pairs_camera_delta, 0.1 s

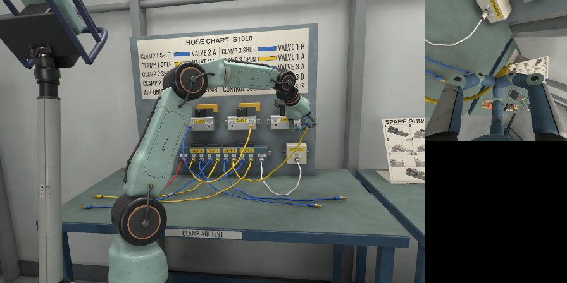R 365 -56 1130, 55 59 59, 80 -58 -17, 2, tips 0 -10 133, 8 3 128, -5 6 134. Base. Camera 463, -4 -98 -19

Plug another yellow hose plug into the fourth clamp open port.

position x=-3 y=-6 z=+32 rotation rx=-0.5 ry=-6.8 rz=-6.9 grip=-2 thumb thumb_x=+0 thumb_y=+8 thumb_z=-6 index index_x=-4 index_y=+0 index_z=-2 middle middle_x=+13 middle_y=-11 middle_z=-11
